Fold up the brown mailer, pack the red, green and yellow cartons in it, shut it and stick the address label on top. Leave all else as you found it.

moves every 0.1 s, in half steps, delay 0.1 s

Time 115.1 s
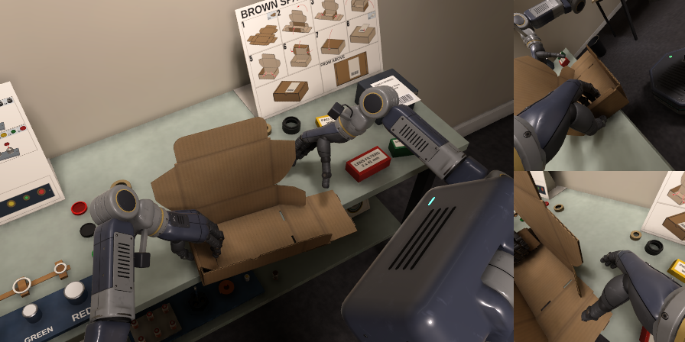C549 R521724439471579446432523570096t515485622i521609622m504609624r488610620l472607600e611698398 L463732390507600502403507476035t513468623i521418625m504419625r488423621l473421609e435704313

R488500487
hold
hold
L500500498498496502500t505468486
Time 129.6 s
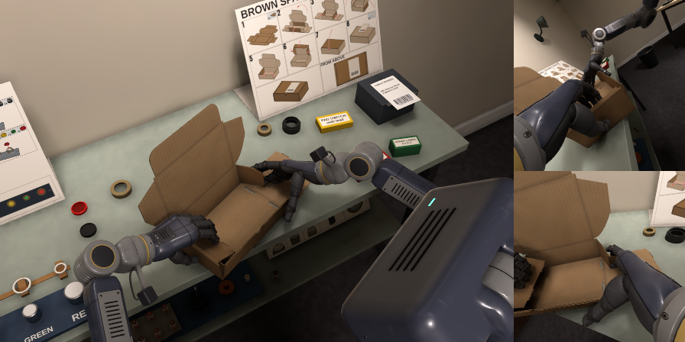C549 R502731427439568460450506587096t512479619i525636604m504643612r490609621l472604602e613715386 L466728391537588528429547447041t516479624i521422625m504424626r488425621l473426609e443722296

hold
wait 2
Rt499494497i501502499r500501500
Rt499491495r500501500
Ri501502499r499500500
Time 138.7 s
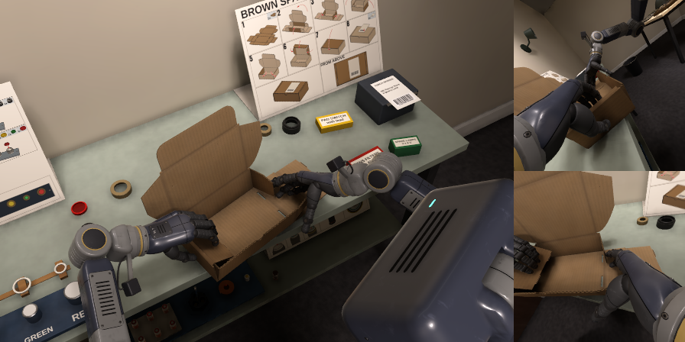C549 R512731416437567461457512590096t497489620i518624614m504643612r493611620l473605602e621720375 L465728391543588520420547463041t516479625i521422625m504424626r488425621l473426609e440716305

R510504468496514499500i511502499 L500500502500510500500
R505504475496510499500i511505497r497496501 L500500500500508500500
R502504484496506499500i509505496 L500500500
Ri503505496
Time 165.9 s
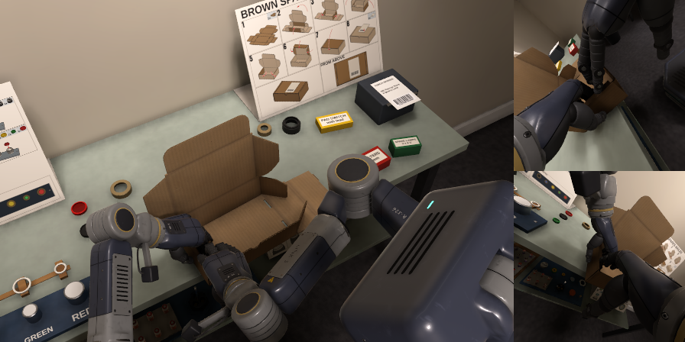C549 R474724369487595527460470586096t515488623i524609623m504607626r487607621l472605602e540680394 L461733389504600508410507458005t515460623i521440625m504441622r487443621l473441609e435709306

R509516505i495491503 Li500508497
R509516507i494490503 Ll500499500
R509516507 Lt500495499
Ri493489503
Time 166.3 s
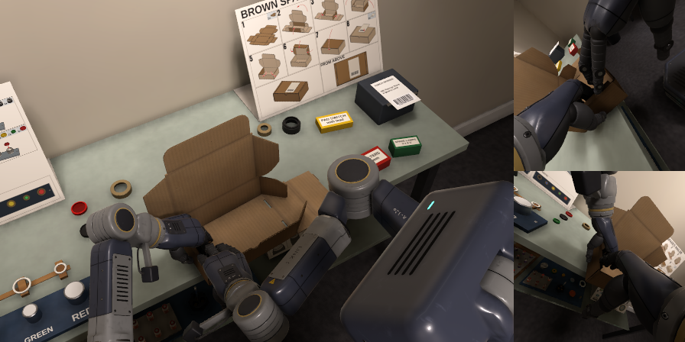C549 R475725369486595527459469586096t515488623i523609623m504607626r487607621l472605602e540680394 L461733389504600508410507457005t515461623i521440625m504441623r488443621l473440609e435709306

Ri493488503
Ri493487504 Lm501500500l500499500
hold
Ri493486504
Ri493485504
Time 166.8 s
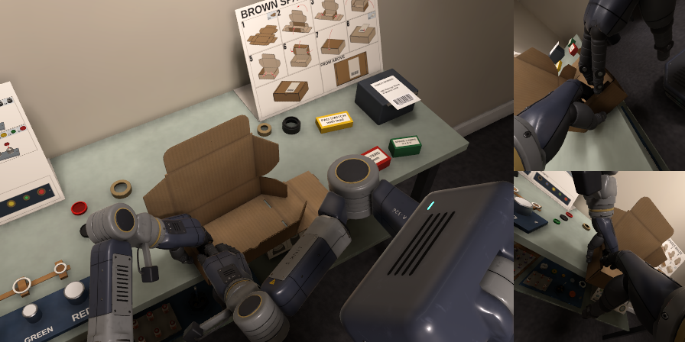C549 R474725369485595528459469586096t515488623i522608623m504607626r487607621l472605602e540680394 L461733389504600508410507458006t515461624i521440625m505440623r488443621l473439609e435709306

Ri493485504
hold
Ri494484504
hold
hold
Ri494484504
hold
Ri493483504
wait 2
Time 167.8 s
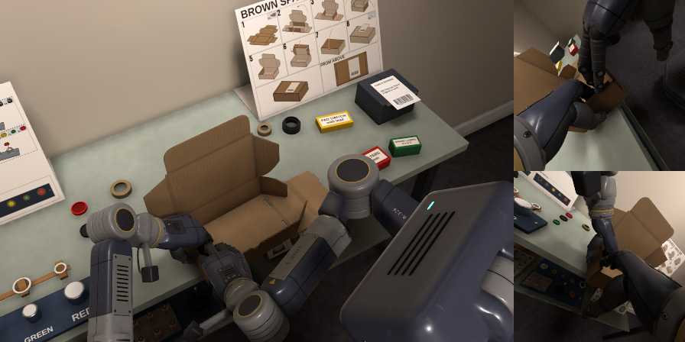C549 R474724369485595528459468586096t515488623i520606624m504607626r487607621l472605602e540680394 L461733389504600508410507458006t515460624i521439625m505440623r488443621l473439609e435709306

hold
Ri495484504
Lt501496498l500499500
Ri496484504
R511518505
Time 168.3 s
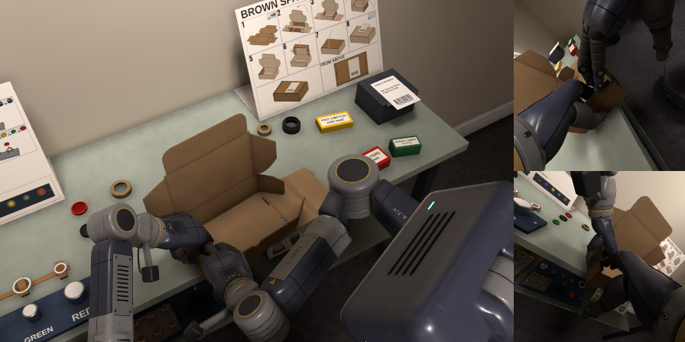C549 R474724369485595528459468586096t515488623i520605624m504607626r487607621l472605602e540680394 L461733389504600508410507458006t516460623i521439625m505440623r488443621l473438609e435709306

Lt500496499
Ll500499500
Ri497486503
hold
Ri497487503
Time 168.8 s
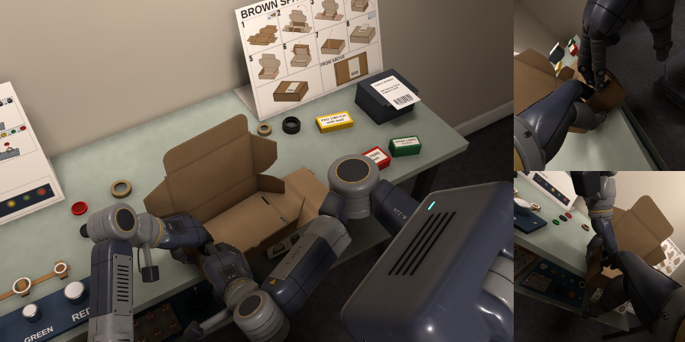C549 R474724369485595528460468586096t515488623i520603625m504607626r487607621l472605602e540680394 L461733389504600508410507458006t516460623i522439625m505440623r488443621l473437609e435709306

Ll500499500
Ri497492502 Lt500497499i500506498
R504520503i497493502 Lt500499500i500501500l500501500
R502520502i497493502 Lt500501500i500499500m500499500r500499500l500499500
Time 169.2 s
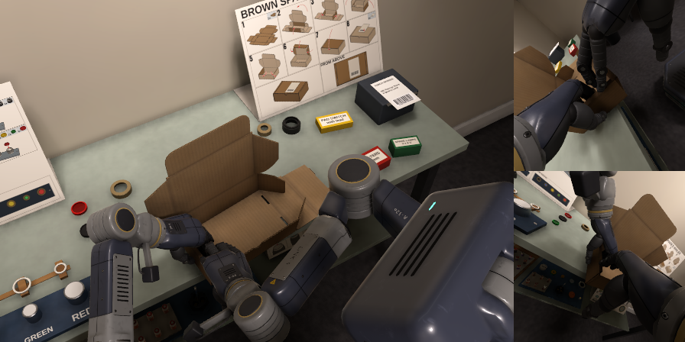C549 R474724369485595528460468586096t516488623i520602625m504607626r487607621l472605602e540680394 L461733389504600508410507458006t516460623i522439625m505440623r488443621l473436609e435709306

R504518500i497492502 Lt500503500i500498500m500497500r500497500l500498500
Ri498491502 Lt500504500i500497500m500496500r500496500l500496500
R506516501 Lt500508500i500495499m500494500r500492500l500494500
Ri499489503 Lt500517501i500486500m500485502r500487500l500487500
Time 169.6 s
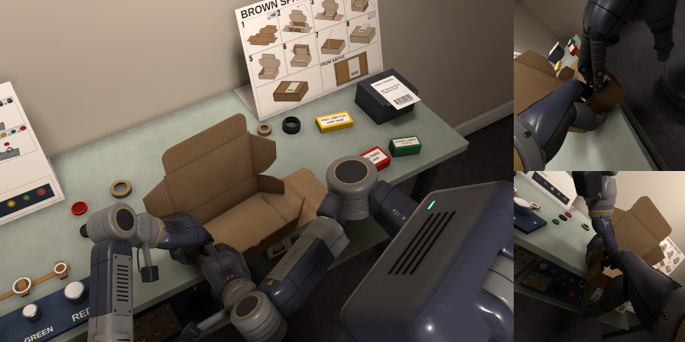C549 R474725369486595528460469586096t516488623i519607624m504607626r487607621l472605602e539681393 L461733389504600507410507458013t516464624i522434626m505437623r488440621l473434609e435709306

Lt499517501i499485499
Ri500488504 Li499487499m500492501r500489501
Ri500487504 Li499493499
Li500501500
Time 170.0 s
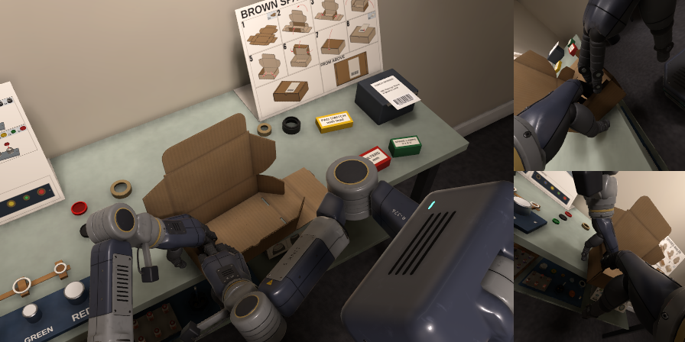C549 R474725369486595528460469586096t515488623i520608623m504607626r487607621l472605602e539681393 L461733389504600507410507458044t515480625i521419625m505423625r488427621l473422609e435709306

Lt500501500i500506501m499501501r500499500
Ri499486504 L502500502
Li500505501
Li500504500
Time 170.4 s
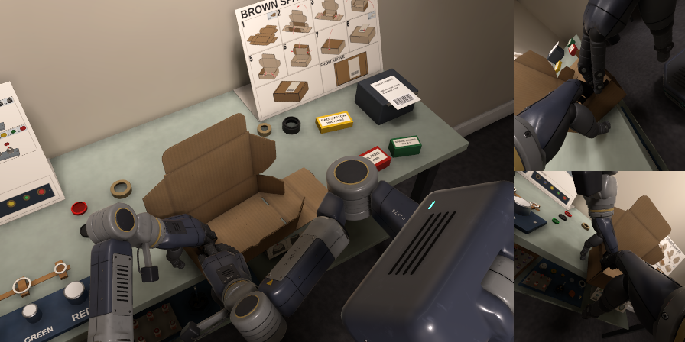C549 R474725369486595528461469587096t515488623i521607624m504607626r487607621l472605602e539681393 L461733389504600507410507458045t515482625i521421625m504423626r488423622l473422609e435709306

Ri499486504
hold
Li500503500
hold
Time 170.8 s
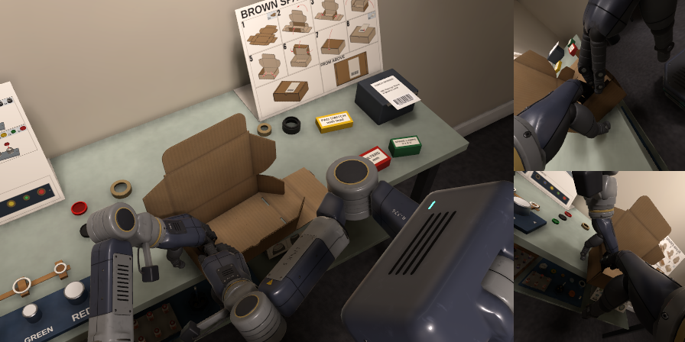C549 R474725369486595528461469587096t515488623i521606624m504607626r487607621l472605602e539681393 L461733389504600507410507458044t515482625i521423626m504424626r488423622l473422609e435709306

hold
hold
Li500502499
hold
hold
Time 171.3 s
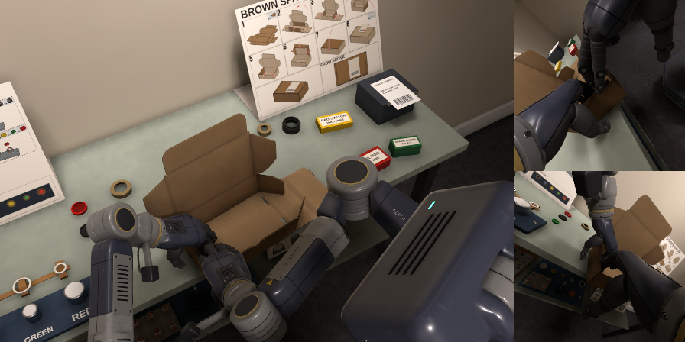C549 R474725369486595528461469586096t515488623i521605624m504607626r487607621l472605602e539681393 L461733389504600507410507458043t515482625i521424625m504424626r488423622l473422609e435709306

hold
Li500501500
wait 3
Ri498488503
hold
hold
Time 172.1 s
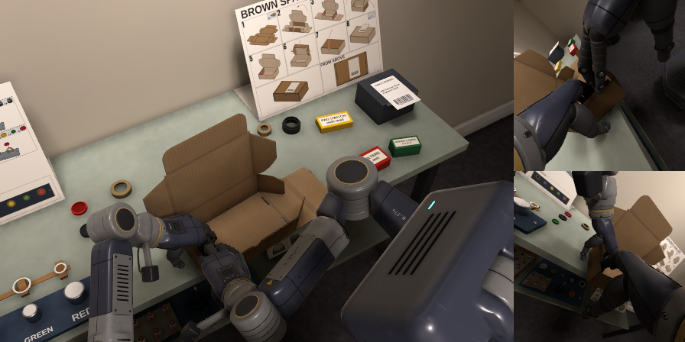C549 R474724369486595528461469586096t515488623i521603625m504607626r487607621l472605602e539680393 L461733389504600507410507458043t515482625i521424625m504424626r488423622l473422609e435709306

Ri498491502
hold
Ri498493501
Ri499494501
hold
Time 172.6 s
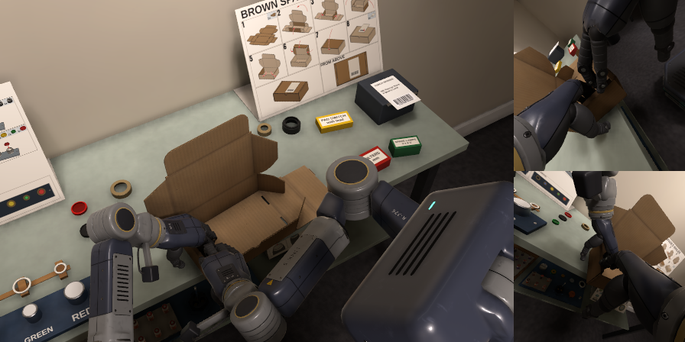C549 R474724369486595528461469586096t515488623i521602625m504607626r487607621l472605602e539680393 L461733389504600507410507458043t515482625i521424625m504424626r488423622l473422609e435709306

Ri499495501
Ri498496501
Ri498497500
Ri498497500
Ri498497500 Li500501501
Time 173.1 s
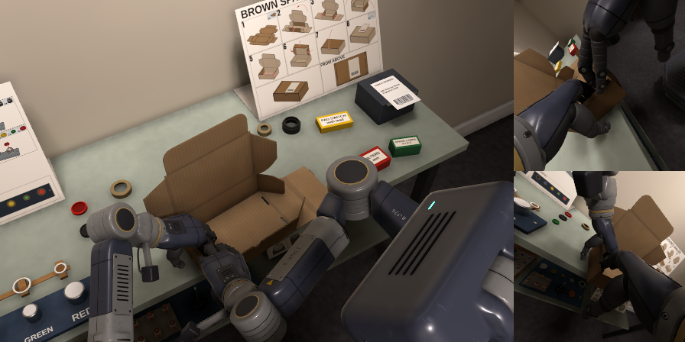C549 R474725369486595528460469586096t515488623i521604625m504607626r487607621l472605602e539681393 L461733389504600507410507458043t515482625i521424625m504424626r488423622l473422609e435709306

Ri498497500
Ri498498500
hold
Li500501499
Ri498497500
hold
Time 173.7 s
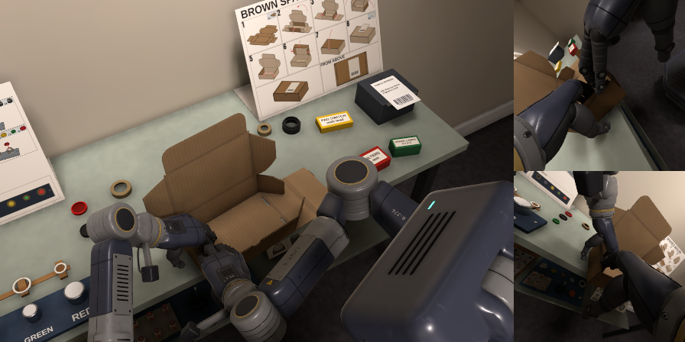C549 R474725369486595528460469586096t515488623i521607624m504607626r487607621l472605602e539681393 L461733389504600507410507458043t515482625i521424626m504424626r488423622l473422609e435709306

Ri498498500
Ri498498500
Ri498498500
Ri498498500 Li501502500
Ri498498500
Ri498498500
Ri498498500
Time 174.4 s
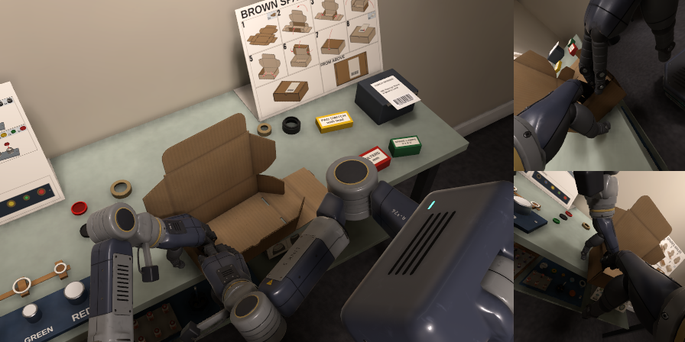C549 R474725369486595527460469586096t515488623i521608623m504607626r487607621l472605602e539681393 L461733389504600507410507458043t515482625i521424626m504424626r488423622l473422609e435709306

Ri498498500
Ri498498500 Li499502500
Ri498498500
Ri498498500
Ri498498500
Ri498498500 Li500501499
Ri498498500
Ri498498500
Ri498498500 Lt500495500i500500501m500506499r500505500l500506500
Ri498498500 L502498500498498500500i500499501
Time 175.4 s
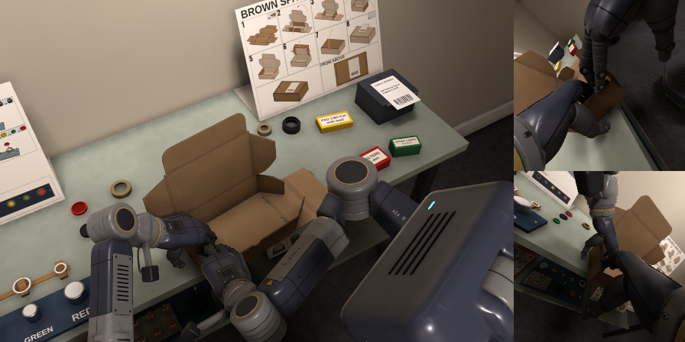C549 R474725369487595527460470586096t515488623i521608623m504607626r487607621l472605602e539681393 L461733389504600507410507458042t515481625i521423625m504425626r488424622l473423609e435709306

Ri498498500 L504496500498496498500t500495500m500506500r500505500l500506500
Ri498498500 L504494498498496498500t500495500m501500500r500505500l500506500
Ri498498500 L504494498496496499500t500495500r500505500
Ri498498500 L504496498496496499500t500495500r500506500l500505500
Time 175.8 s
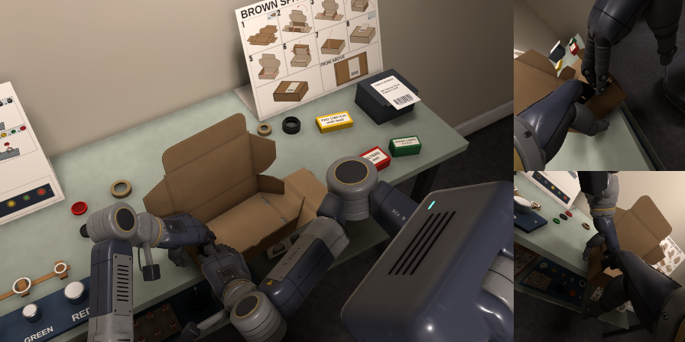C549 R474725369487595527460470586096t515488623i521608623m504607626r487607621l472605602e539681393 L461732389505600505411507455035t515475625i521423626m504427626r488431622l473431609e435709306

Ri498498500 L504496500498496498500t500495500r500501500l500505500
Ri498498500 L502498500498498498500t500495500
L502498500498498498500t500495500l500504500
Lt500495500l500504500
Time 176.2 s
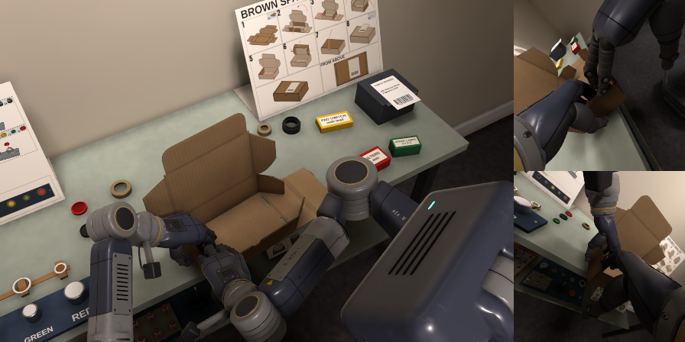C549 R474725369487595527460470586096t515488623i521608623m504607626r487607621l472605602e539681393 L462732388506600503412507453029t515469625i521423626m504427625r487431622l473436609e435709306

R506506503i498498500 Lt500495500l500504500
R508486501e502490504 Lt500495500l500499500
R517468506494500499500e514478514 Lt500495500l500498500
R539460523490496503500 Lt500495500
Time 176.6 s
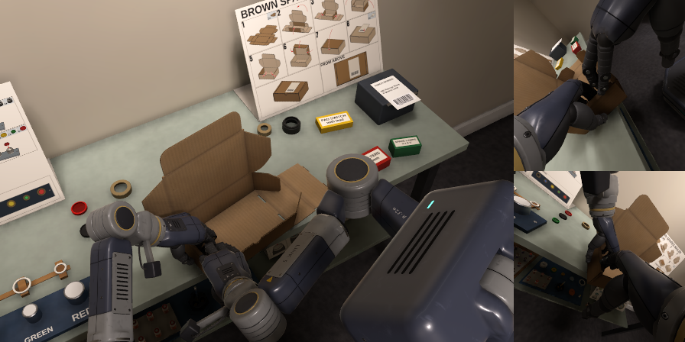C549 R475723369488596526460471587096t515488623i520604625m504607626r487607621l472605602e539680393 L462732389506600503412507453024t515464625i521423626m504427625r487432622l473438609e435709306

R562460543485492508500i501503499 Lt500497499i500504500m500501500l500492500
R582464560482490514500e644500569 Lt500494497i500507499m500503499
R596468573480488517500e683504558 Lt500489495i500509498m500505498
R596472573480486517500i501503499e706514533 Lt501488495m500504499l500499500
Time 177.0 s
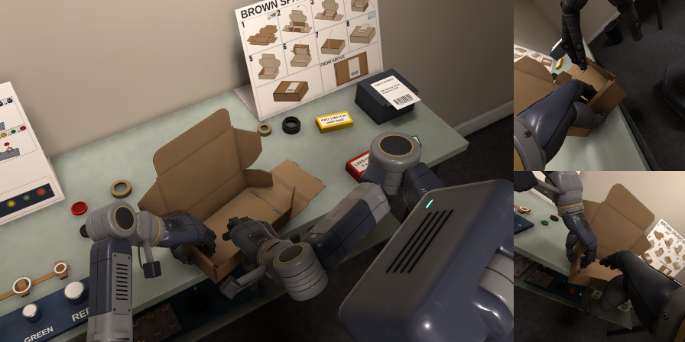C549 R492714382477597512455479587096t515488623i520603625m504607626r487607621l472605602e570678408 L462732389506600503412507453018t515460624i521425625m504429625r487432622l473429609e435709306

R590478571480488517500e707546496
R578490575478490517500e694574459 Lt501493498i500506499
R567504580476492519500e671574432
R559512583477492523500e645558417
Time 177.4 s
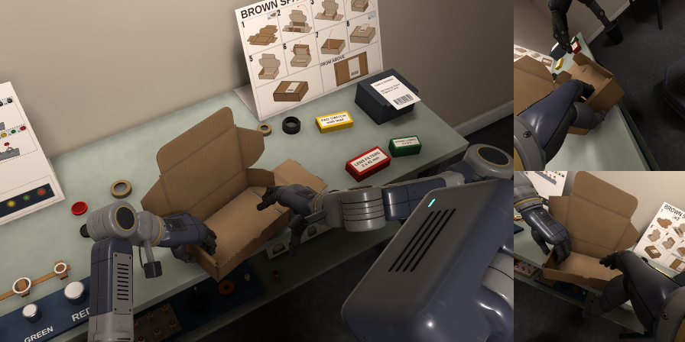C549 R508712398464593493450487586096t515488623i521604625m504607626r487607621l472605602e613690401 L462732389506600503412507453014t515458623i521427625m504430625r487432622l473430609e435709306

R557516582475492523500e615542417
R557518582475494523500e581534425 Lm500502499r500501499
R550520580476494521500
R527532571480494519500
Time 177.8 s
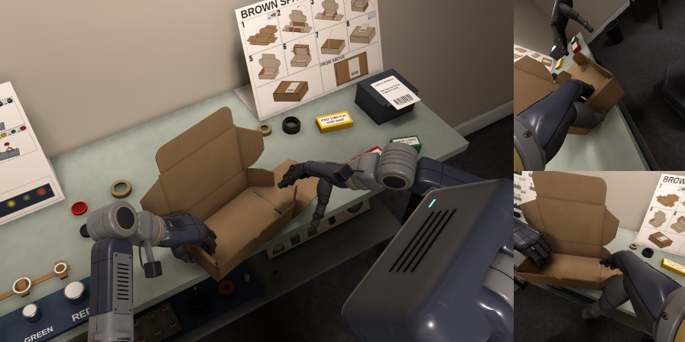C549 R519715415449582473447495584096t515488623i521604625m504607626r487607621l472605602e632698385 L462732389506600503412507453014t515458623i521427625m504431624r488433621l473430609e435709306

R504544562484494516500 Lr500501500
R484556552485494512500
R477556545487496508500
R485534526493498505500
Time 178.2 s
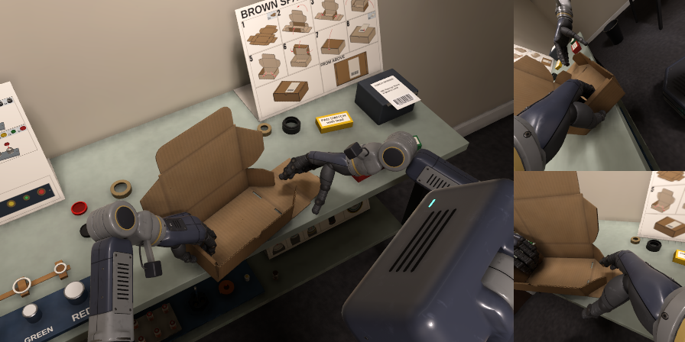C549 R517726428443572461443500582096t515488623i521604625m504607626r487607621l472605602e626707384 L462732389506600503412507453014t515458623i521427625m504431624r488434621l473430609e435709306

Lr500499500
R500498496
hold
hold
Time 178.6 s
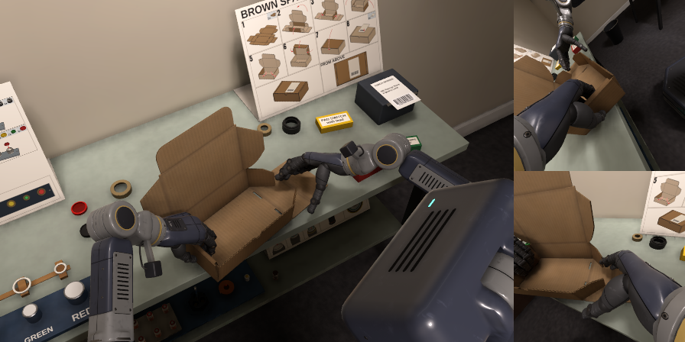C549 R516727429443572460443500582096t515488623i521604625m504607626r487607621l472605602e625707384 L462732389506600503412507453014t515458623i521427625m504431624r488433621l473430609e435709306

Lr500501500
L500500498t502494498
L500498496
hold
Lt501494498r500499500
hold
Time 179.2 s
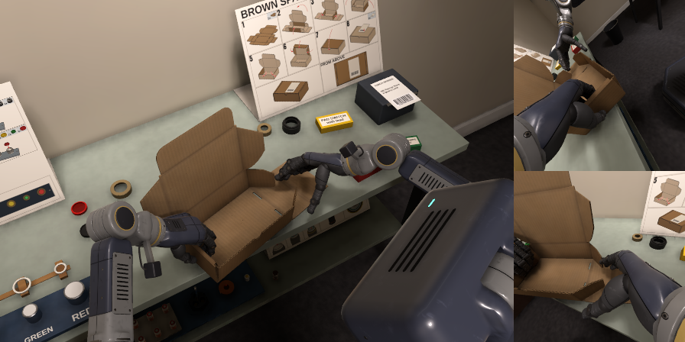C549 R516727428443572461443500582096t515488623i521604625m504607626r487607621l472605602e625707384 L462732388506600503412507453014t516458623i521427625m504431624r488434621l473430609e435709306

hold
Rt500499500i500503499
Rt500493498i500510496m500504498r500502499 Lr500501500
Rt500485492i500521488m500511492r500509496l500504497
Rt502481488i500521485m500517488r500517490l499511491
Rt500483487i500515488m500518486r500518487l498515488
